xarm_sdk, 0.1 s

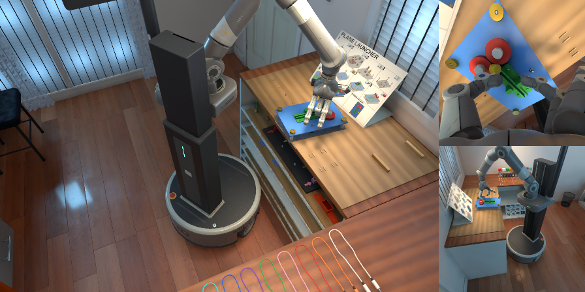R 329 -434 914, -2 0 -100, -98 -18 2, 33, tips 0 -29 158, 30 125 157, 0 27 160, -30 125 157. Base. Camera -793 -794 1955, 49 44 -76, 62 -78 -5
arm.set_servo_cartesian([328.7, -434.2, 914.3, 178.9, -0.1, -79.5])
arm.set_gripper_position(184)
arm.move_thumb(0.0, -29.1, 157.8)
arm.move_index(30.3, 124.7, 157.0)
arm.move_middle(0.0, 27.2, 159.9)
arm.move_ring(-30.3, 124.9, 156.6)
base.move(0.0, 0.0, 0.0)

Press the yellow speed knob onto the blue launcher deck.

arm.set_servo_cartesian([337.5, -432.8, 913.4, 178.9, 0.0, -96.3])
arm.set_gripper_position(186)
arm.move_thumb(0.0, -29.2, 157.9)
arm.move_index(30.3, 125.1, 157.0)
arm.move_middle(0.0, 27.3, 159.8)
arm.move_ring(-30.3, 124.5, 156.7)
base.move(-0.2, 0.0, 0.0)
